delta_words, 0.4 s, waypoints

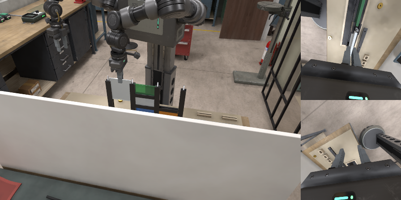R -485 537 1153, 0 100 -1, 45 1 89, 41. L -138 593 916, 0 100 0, -20 0 -98, 6. Base. Camera 1722, 1 62 79, 100 -1 0

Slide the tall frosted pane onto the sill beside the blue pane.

R right 0 L right 1 down 71 away 1 tipaway 0 close 5 B500500500
